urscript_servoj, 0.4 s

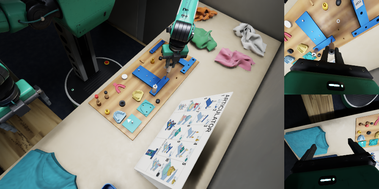R joints 7 107 6 110 111 -96 20, 428 -522 1086, 0 0 -100, 0 100 0, 110. L joints 95 24 -92 92 94 -90 24, 604 57 950, 0 0 -100, 70 72 1, 21. Torso joints 564. Base. Camera 805 -487 1612, -26 42 -87, 77 63 7
servoj([0.1267, 1.8694, 0.0993, 1.9127, 1.9297, -1.6788, 0.3565]) # right
rq_move(0) # right
servoj([1.6629, 0.4153, -1.6112, 1.6047, 1.6476, -1.5656, 0.4142]) # left
rq_move(207) # left
set_torso([0.564])
set_base([0.000, 0.000, 0.0000])

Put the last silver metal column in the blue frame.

servoj([1.6541, 0.4132, -1.6147, 1.6034, 1.6388, -1.5585, 0.4148]) # left
rq_move(255) # left
set_base([0.000, 0.000, -0.0003])
